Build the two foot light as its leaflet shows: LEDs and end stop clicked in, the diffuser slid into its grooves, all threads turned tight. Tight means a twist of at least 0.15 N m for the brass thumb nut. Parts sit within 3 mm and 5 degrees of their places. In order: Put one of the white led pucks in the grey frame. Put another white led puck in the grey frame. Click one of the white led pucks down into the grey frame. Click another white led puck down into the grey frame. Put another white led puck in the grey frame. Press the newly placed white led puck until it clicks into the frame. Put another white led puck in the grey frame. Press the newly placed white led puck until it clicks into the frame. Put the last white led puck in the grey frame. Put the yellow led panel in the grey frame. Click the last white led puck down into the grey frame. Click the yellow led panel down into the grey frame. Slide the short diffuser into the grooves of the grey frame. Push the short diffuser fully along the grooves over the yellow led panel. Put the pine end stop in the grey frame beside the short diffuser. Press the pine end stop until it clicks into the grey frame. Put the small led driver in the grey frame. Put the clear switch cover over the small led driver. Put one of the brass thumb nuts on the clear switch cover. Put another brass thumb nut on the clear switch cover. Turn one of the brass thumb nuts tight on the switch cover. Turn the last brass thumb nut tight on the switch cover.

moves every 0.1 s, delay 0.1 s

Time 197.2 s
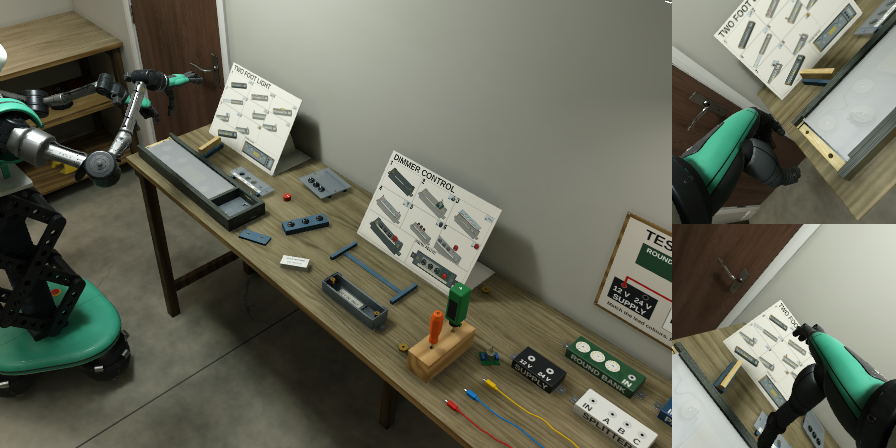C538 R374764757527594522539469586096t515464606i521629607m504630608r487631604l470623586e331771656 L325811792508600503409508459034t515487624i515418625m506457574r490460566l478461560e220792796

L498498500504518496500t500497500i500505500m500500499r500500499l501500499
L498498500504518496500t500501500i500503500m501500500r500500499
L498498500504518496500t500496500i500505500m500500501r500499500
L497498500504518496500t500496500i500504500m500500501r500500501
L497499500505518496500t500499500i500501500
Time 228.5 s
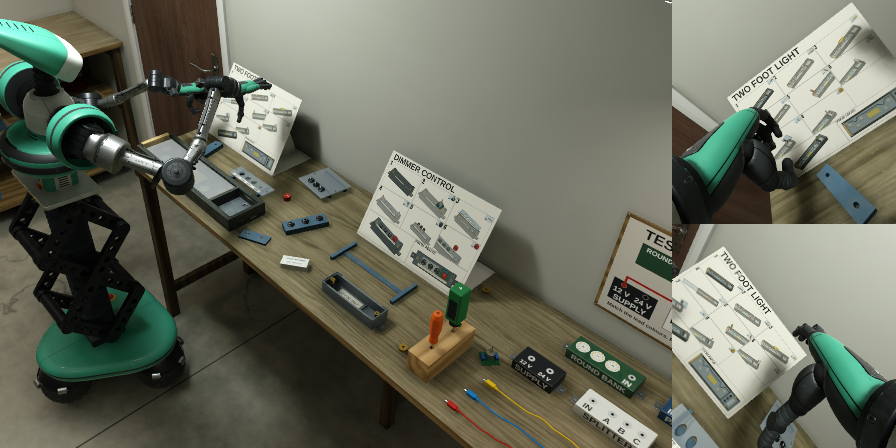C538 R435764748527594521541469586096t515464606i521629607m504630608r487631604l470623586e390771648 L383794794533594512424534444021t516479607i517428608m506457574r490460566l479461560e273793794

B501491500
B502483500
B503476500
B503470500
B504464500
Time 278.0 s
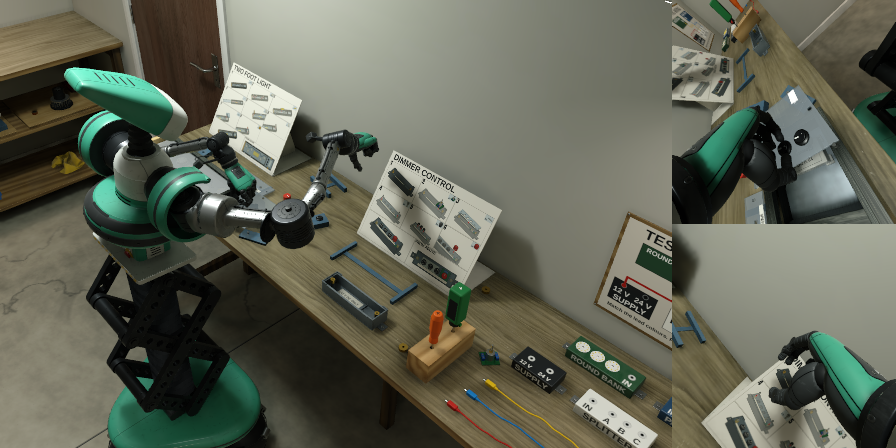C538 R529765666528594521541469586045t515517625i524576626m506577625r490540566l479539559e483738554 L429821683501600509427495568010t517472606i518436607m506456573r490460565l478460559e336797716

Lt502479490i504521487m500500497r500500497
Lt503477488i505523486m500500497r500500497l501499498
Lm500500497l500500498
L499502500t502477488m500500497r500500497l500500498
Lm500500497l500500498
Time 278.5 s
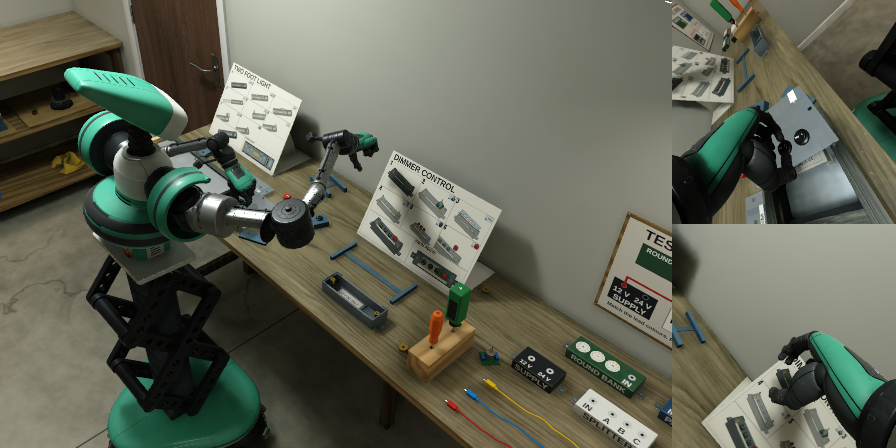C538 R529765666528594521541469586045t515517625i524576626m506577625r490540566l479539559e483738554 L429821683501600509427495568010t517471606i518436608m506456568r491460561l479460555e336797716

Lm500500497r499499497l500499498
hold
Lm500500497l500499498
R500500500 Lm500499498r500499499
hold
hold
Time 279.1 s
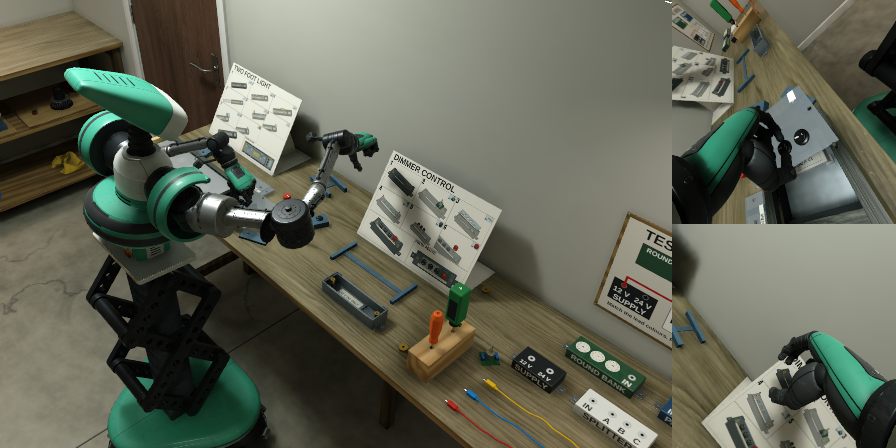C538 R529765666528594521541469586045t515517625i524576626m506577625r490540566l479539559e483738554 L429821683501600509427495568010t517471606i518436608m506455563r490459557l478459551e336797716

L500499500r500499499l500499499
L500496500
L500494500498502500500
L500494500496503500500
L501495501495504500500
L501495502494505500500
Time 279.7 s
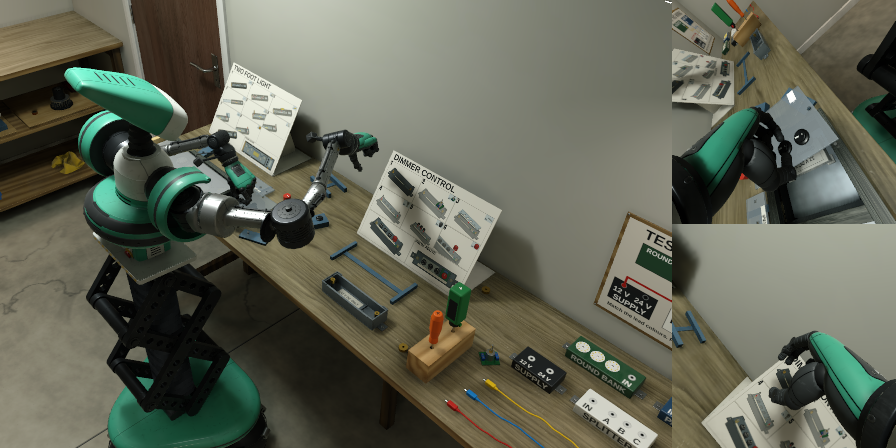C538 R529765666528594521541469586045t515517625i524576626m506577625r490540566l479539559e483738554 L429819683501600506429497570010t518471607i518436608m506455563r490458556l478458551e336796717

L501495502494505500500
L501496501495504500500
hold
hold
hold
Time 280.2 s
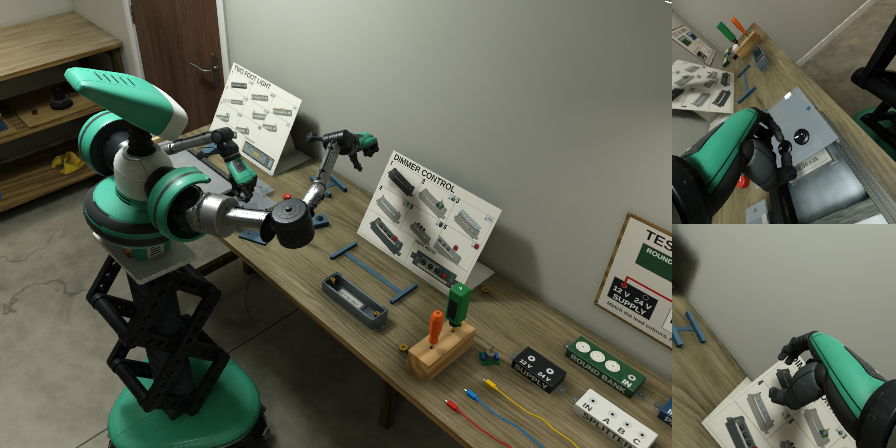C538 R529765666528594521541469586045t515517625i524576626m506577625r490540566l479539559e483738554 L429818683501600497434503575010t518471607i518436608m506455563r490458556l478458551e337796717

hold
hold
L495500504500500501500
L490500509
L488500511500501501500
L488500511
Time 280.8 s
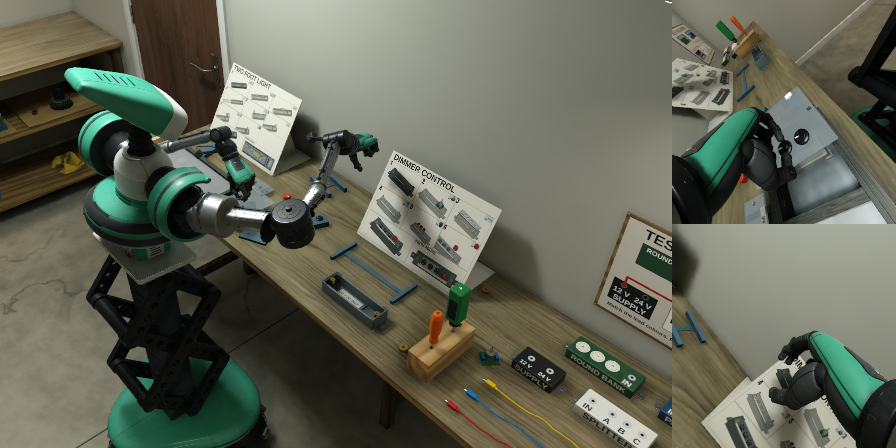C538 R529765666528594521541469586045t515517625i524576626m506577625r490540566l479539559e483738554 L427818685500600497434502575010t518471607i518436608m506455563r490458556l478458551e335796717

L488500511
L487500511501501501500
L487500512
L488500511
L490501509
